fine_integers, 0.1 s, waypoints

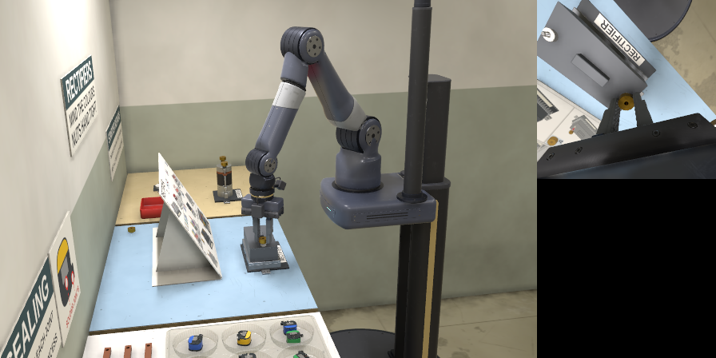R 396 189 93, 1 0 -100, -86 51 -1, 24. Base. Camera 606 1718 771, -14 -94 -31, -99 16 -2
39560,18919,9286,-15521,27270,-77,2444,0,0,0

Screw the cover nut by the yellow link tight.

39432,18972,9322,-15426,27298,-70,12,12,46,-2
